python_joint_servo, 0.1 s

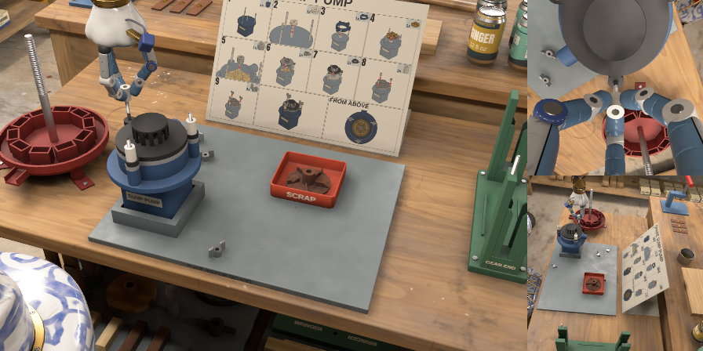R joints 19 21 28 100 -11 62 -106, 506 26 1028, 1 0 -100, -47 88 0, 11, tips 0 -12 146, 12 7 146, -12 7 146. Torso joints 537. Base. Camera -247 -452 1530, 75 24 -62, 31 -95 1
arm.servo_j([0.338, 0.367, 0.495, 1.742, -0.196, 1.075, -1.843])
arm.gripper.move(0.011)
arm.move_thumb(0.000, -0.012, 0.146)
arm.move_index(0.012, 0.007, 0.146)
arm.move_middle(-0.012, 0.007, 0.146)
torso.move(0.537)
base.move(0.000, 0.000, 0.000)

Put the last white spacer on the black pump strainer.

arm.servo_j([0.334, 0.370, 0.491, 1.753, -0.205, 1.055, -1.836])
arm.gripper.move(0.000)
arm.move_thumb(0.000, -0.005, 0.143)
arm.move_index(0.004, 0.003, 0.142)
arm.move_middle(-0.003, 0.001, 0.141)
